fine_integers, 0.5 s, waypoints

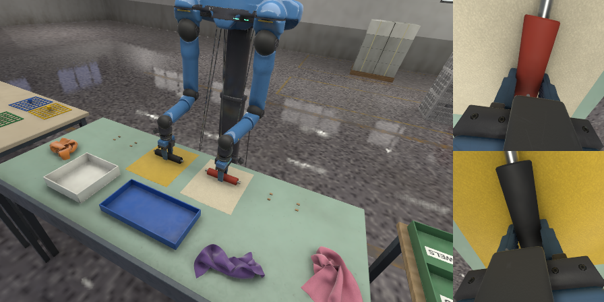R 380 -180 23, 0 0 -100, 100 0 0, 39. L 379 180 20, 0 0 -100, -100 0 0, 39. Base. Camera 1198 520 824, -75 -31 -58, -42 90 8
37999,-18019,2256,22195,22195,31,3940,37866,17983,1993,22209,-22198,27,3932,0,0,0

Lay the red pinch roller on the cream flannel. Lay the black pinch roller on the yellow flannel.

37882,-18033,2261,22199,22193,10,3735,37837,17980,2127,22215,-22203,40,3732,-1,-1,-1
